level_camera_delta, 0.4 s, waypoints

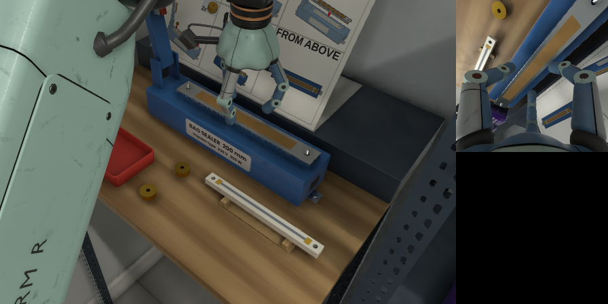R 42 409 535, 0 100 -1, 53 1 85, 63, tips 0 -39 146, 34 19 147, -34 20 146. Base. Camera 517, 3 70 72, 100 -4 0

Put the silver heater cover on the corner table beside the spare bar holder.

R506500503500517500500t500500500i500500500m500500500 B500500500
